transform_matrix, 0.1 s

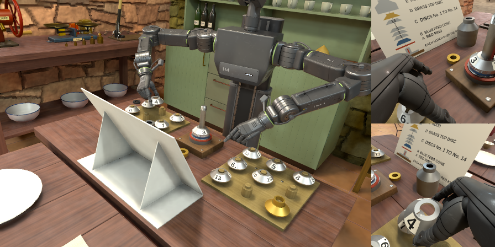R 443 -245 888, -11 52 -85, 98 20 -1, 46, tips 12 -1 105, 13 77 107, 6 37 53, -8 34 48, -18 34 44. L 480 160 864, -23 -48 -85, -90 43 0, 57, tips 12 9 104, 13 -85 105, 5 -37 62, -8 -34 55, -18 -33 49. Base. Camera 1342 441 1346, -78 -45 -45, -53 84 8
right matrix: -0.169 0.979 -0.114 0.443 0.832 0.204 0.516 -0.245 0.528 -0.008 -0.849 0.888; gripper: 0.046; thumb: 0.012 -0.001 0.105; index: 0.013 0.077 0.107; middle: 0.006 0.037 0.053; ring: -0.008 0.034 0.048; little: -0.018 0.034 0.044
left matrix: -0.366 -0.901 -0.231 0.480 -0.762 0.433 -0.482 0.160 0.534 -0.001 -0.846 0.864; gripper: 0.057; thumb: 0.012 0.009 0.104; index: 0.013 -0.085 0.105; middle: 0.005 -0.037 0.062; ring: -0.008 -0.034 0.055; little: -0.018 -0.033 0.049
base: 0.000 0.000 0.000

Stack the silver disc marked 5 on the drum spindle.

right matrix: -0.201 0.971 -0.126 0.448 0.824 0.238 0.515 -0.181 0.530 0.000 -0.848 0.925; gripper: 0.030; thumb: 0.013 0.010 0.106; index: 0.012 0.070 0.107; ring: -0.008 0.035 0.047; little: -0.018 0.034 0.043
left matrix: -0.256 -0.953 -0.162 0.465 -0.806 0.303 -0.509 0.235 0.534 0.000 -0.845 0.853; index: 0.013 -0.087 0.104
